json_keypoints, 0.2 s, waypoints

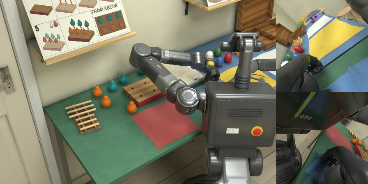R 266 -19 24, -6 8 -99, -59 80 10, 52, tips 15 13 124, 21 80 125, 4 81 125, -13 81 122, -28 83 109. L 451 38 24, 6 -8 -100, -59 80 -10, 52, tips 15 -13 124, 21 -80 125, 4 -81 125, -13 -81 122, -27 -83 109. Base. Camera -971 414 1083, 78 2 -62, 2 -100 0
{"right": {"points": [274.2, -28.7, 143.9, 287.6, -48.4, 20.8, 245.3, 9.7, 28.1], "thumb": [15.3, 13.1, 124.4], "index": [20.9, 80.2, 125.1], "middle": [3.9, 80.5, 125.0], "ring": [-12.7, 80.6, 121.7], "little": [-27.7, 83.1, 109.1]}, "left": {"points": [444.4, 47.1, 143.7, 430.0, 66.7, 20.8, 472.4, 8.5, 27.8], "thumb": [15.1, -13.3, 124.1], "index": [20.9, -80.5, 125.2], "middle": [4.0, -80.7, 124.9], "ring": [-12.6, -81.0, 121.9], "little": [-27.5, -83.1, 109.4]}, "base": [0.0, 0.0, 0.000]}

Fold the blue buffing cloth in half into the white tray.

{"right": {"points": [273.6, -27.8, 136.0, 287.3, -48.3, 13.1, 244.8, 9.6, 20.0], "thumb": [15.3, 13.2, 124.4], "index": [20.9, 80.2, 124.9], "middle": [3.9, 80.9, 125.3], "ring": [-13.1, 79.9, 122.2], "little": [-27.8, 83.3, 109.1]}, "left": {"points": [444.7, 47.4, 135.6, 430.3, 67.0, 12.6, 472.9, 8.7, 19.7], "thumb": [15.2, -12.4, 124.0], "index": [21.6, -80.0, 125.3], "middle": [4.0, -81.2, 125.0], "little": [-28.3, -82.5, 109.7]}, "base": [0.6, -0.6, 0.000]}
